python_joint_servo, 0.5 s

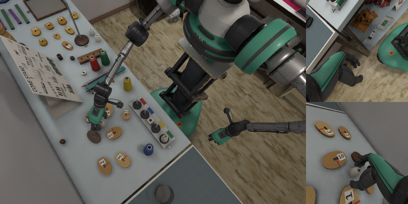R joints 45 14 -48 57 36 -47 6, 613 -80 793, -2 1 -100, 92 40 -1, 51, tips 15 13 124, 24 80 126, 6 80 125, -10 41 66, -21 39 60. L joints -35 93 -41 119 164 23 -87, 118 364 716, -33 7 -94, -91 24 33, 30, tips 15 -24 124, 24 -69 125, 7 -69 126, -10 -40 66, -22 -39 59. Torso joints 330. Base. Camera 617 266 1698, -31 -28 -91, -78 62 7
right.servo_j([0.787, 0.250, -0.833, 0.994, 0.631, -0.815, 0.103])
right.gripper.move(0.051)
right.move_thumb(0.015, 0.013, 0.124)
right.move_index(0.024, 0.080, 0.126)
right.move_middle(0.006, 0.080, 0.125)
right.move_ring(-0.010, 0.041, 0.066)
right.move_little(-0.021, 0.039, 0.060)
left.servo_j([-0.614, 1.625, -0.723, 2.084, 2.860, 0.408, -1.523])
left.gripper.move(0.030)
left.move_thumb(0.015, -0.024, 0.124)
left.move_index(0.024, -0.069, 0.125)
left.move_middle(0.007, -0.069, 0.126)
left.move_ring(-0.010, -0.040, 0.066)
left.move_little(-0.022, -0.039, 0.059)
torso.move(0.330)
base.move(0.000, 0.000, 0.000)

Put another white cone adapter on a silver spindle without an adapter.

right.servo_j([0.786, 0.247, -0.833, 0.986, 0.630, -0.807, 0.100])
right.gripper.move(0.041)
right.move_thumb(0.015, 0.018, 0.124)
right.move_index(0.024, 0.075, 0.126)
right.move_middle(0.006, 0.075, 0.125)
right.move_ring(-0.010, 0.041, 0.065)
left.gripper.move(0.031)
left.move_middle(0.007, -0.069, 0.125)
